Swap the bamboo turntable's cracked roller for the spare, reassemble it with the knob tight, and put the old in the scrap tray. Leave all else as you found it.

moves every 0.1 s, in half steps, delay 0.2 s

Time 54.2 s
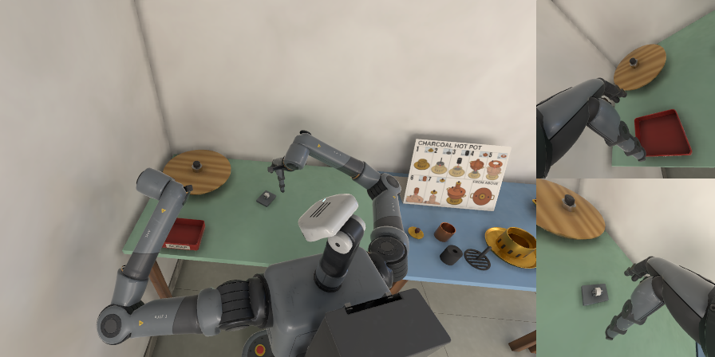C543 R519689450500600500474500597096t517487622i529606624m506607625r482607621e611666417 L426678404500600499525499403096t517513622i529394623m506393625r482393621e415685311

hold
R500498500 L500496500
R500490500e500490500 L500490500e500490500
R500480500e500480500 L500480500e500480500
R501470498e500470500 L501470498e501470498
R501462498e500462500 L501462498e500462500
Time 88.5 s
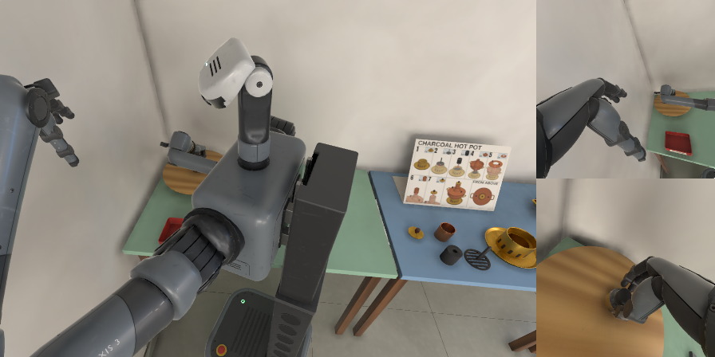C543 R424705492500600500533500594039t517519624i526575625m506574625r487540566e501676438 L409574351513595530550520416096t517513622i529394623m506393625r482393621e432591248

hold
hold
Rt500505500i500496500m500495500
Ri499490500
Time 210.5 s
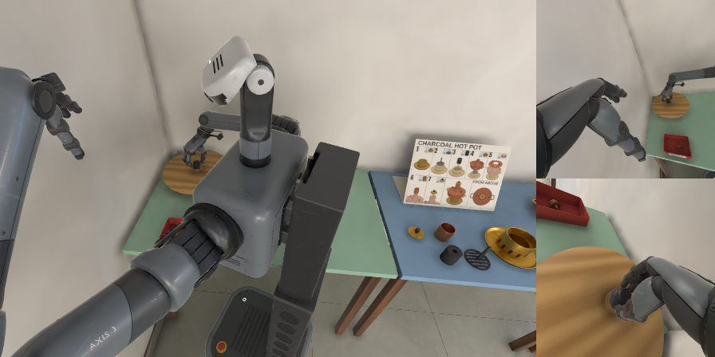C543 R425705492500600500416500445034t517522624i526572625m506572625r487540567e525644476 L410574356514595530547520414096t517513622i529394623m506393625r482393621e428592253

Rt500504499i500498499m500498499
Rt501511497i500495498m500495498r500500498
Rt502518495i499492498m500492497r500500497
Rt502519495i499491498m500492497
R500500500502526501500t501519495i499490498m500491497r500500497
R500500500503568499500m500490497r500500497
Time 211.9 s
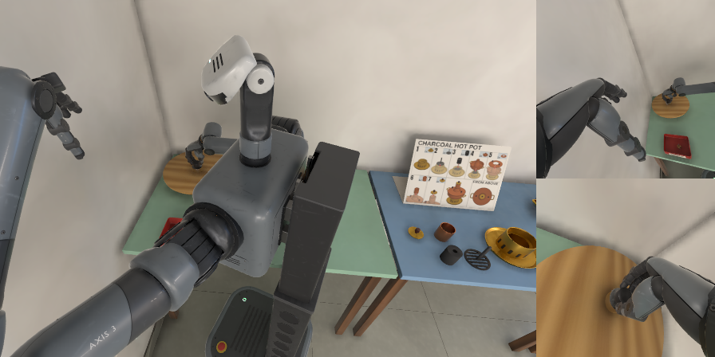C543 R425705492500600500418500557026t516526623i525568625m506568624r487540559e533661460 L410574356514595530547520414096t517513622i529394623m506393625r482393621e428592253

R500500504503612499500r500502499
R501500503501612498500e388524463
R501500503501602498500
R502500501503562499500
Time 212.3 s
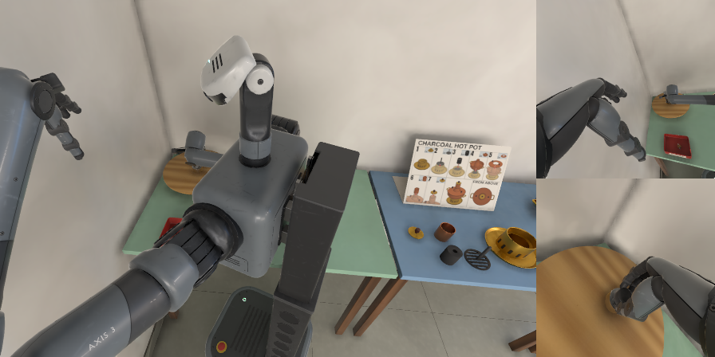C543 R425705492499600500487500599025t516526624i525568625m506568624r487542557e516673447 L410574356514595530547520414096t517513622i529394623m506393625r482393621e428592253

hold
hold
hold
Rt502514497i499493499m500494498
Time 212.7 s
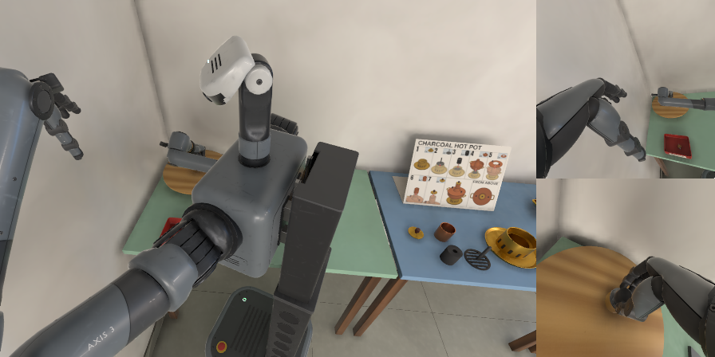C543 R425705492500600501535500594025t516526623i525568625m506568624r486543556e501675442 L409574356514595530547520414096t517513622i529394623m506393625r482393621e428592253

R504498501498496499500t500504499i500498499m500498499
R504498501498494499500t500499500i500501500m500501500
R502500501500486500500t500499500i500501500m500502500
R502500501500450500500t500499500i500502500m500502500
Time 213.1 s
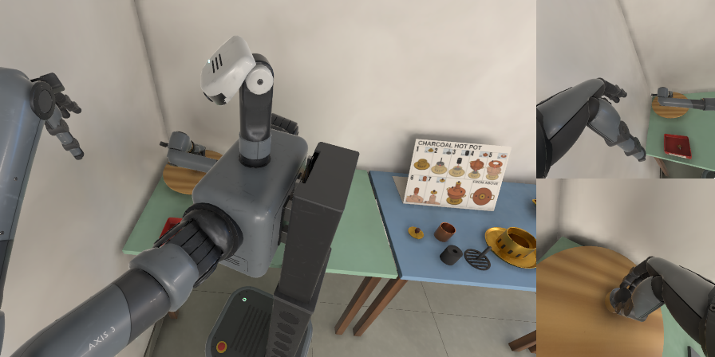C543 R425705492500600500535500594026t517525624i525568625m506568624r486543556e501675442 L410574356514594530547520414096t517513622i529394623m506393625r482393621e428592253

R502500501500410500500t499499500i500503500m500503500e594488534
R502500501500392500500t499495500i501505500m500505500r500499502
R503500499498388499500r500498506
R501500498498386499500t500496499r500497506e596450552
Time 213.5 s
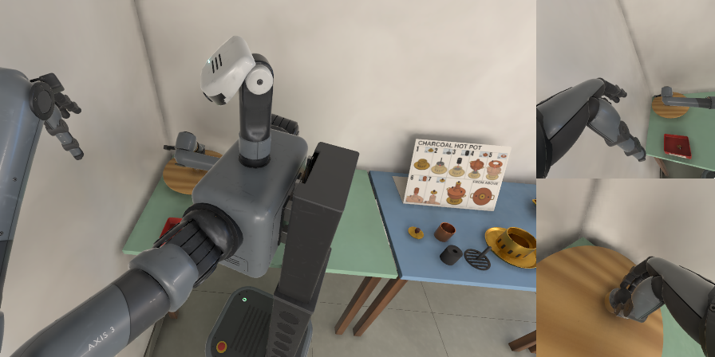C543 R425705492500600500500500600031t517522624i526570625m506570624r486543556e512674446 L410574356514594530547520414096t517513622i529394623m506393625r482393621e428592253

R499498497497386501500t501499500r500498506
R499498497497386501500t501501500r500499505
R499498497499388502500r500500504
R500498500499392502500
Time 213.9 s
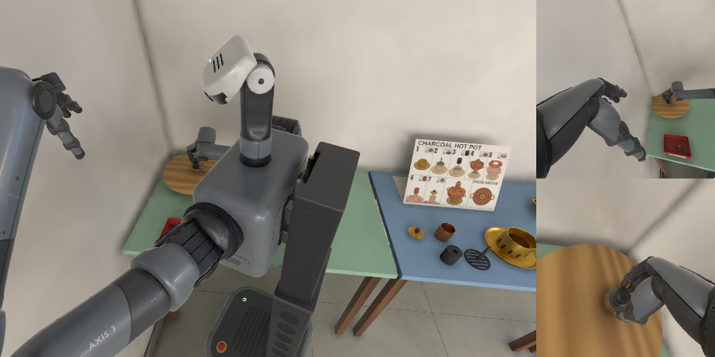C543 R425705493501600500427501568040t516518623i526574625m506574624r487540563e531664457 L410574356514594530546520414096t517513622i529394623m506393625r482393621e428592253

R500498500497398501500
R499496502496398500500e462442551
R497496501497398501500
R497494497497424503500
